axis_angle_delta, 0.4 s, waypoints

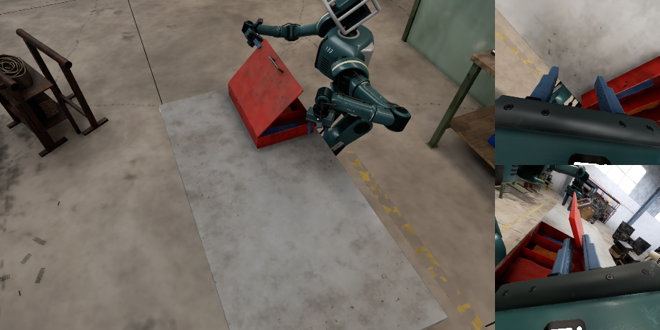R 440 -108 265, -33 94 0, 67 24 71, 17. L 201 439 187, 0 0 -100, 90 -43 0, 60. Base. Camera 471 1518 1319, 3 -62 -78, -100 -1 -3

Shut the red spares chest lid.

right position: -3.2 -1.1 -3.9; rotation: 0.13 -0.96 0.23 11.3; gripper: 1.7
left position: 0.0 -0.1 0.1
base: 0.0 0.0 0.0
